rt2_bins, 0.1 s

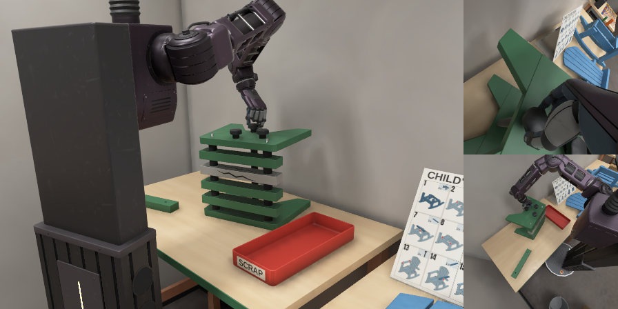R 521 -75 1045, 7 25 -97, -27 -93 -26, 21, tips 13 16 105, 13 63 105, 5 36 62, -9 34 55, -18 33 50. Base. Camera -635 -665 1290, 83 49 -26, 50 -87 -4

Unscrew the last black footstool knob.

0 128 127 128 128 126 164 198 128 126 128 128 131 128 128 128 128 128 128 128 128 128 128 128 128 128
